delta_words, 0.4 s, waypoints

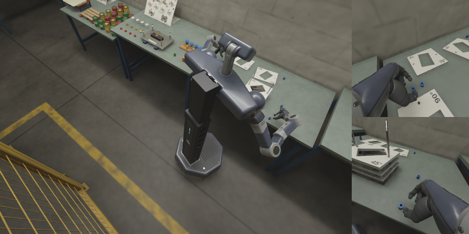R 800 1240 800, -33 91 27, 63 0 78, 15, tips 15 25 124, 16 68 125, 6 43 74, -10 40 66, -22 39 59. L 471 1192 1485, 30 90 -30, -70 -1 -71, 19, tips 15 -23 124, 15 -71 125, 7 -43 74, -10 -40 66, -21 -39 59. Base. Camera 2105, 0 84 54, 100 0 0

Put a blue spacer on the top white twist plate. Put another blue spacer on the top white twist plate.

R down 3 tipaway 0 open 3t500498501i500503501m500500500r500500501l501500500 L left 1 down 51 away 33 tipaway 1 ccw 5 open 1t500501500i500500500m500500499l500500499 B500500500
